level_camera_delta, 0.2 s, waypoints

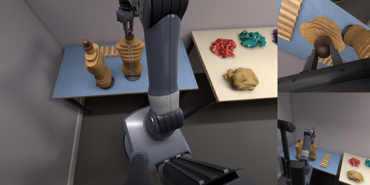R -55 438 595, 0 100 0, -64 0 -77, 32. Base. Camera 876, 0 91 42, 100 0 0

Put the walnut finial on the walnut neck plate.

R500501500500531501468 B500499500
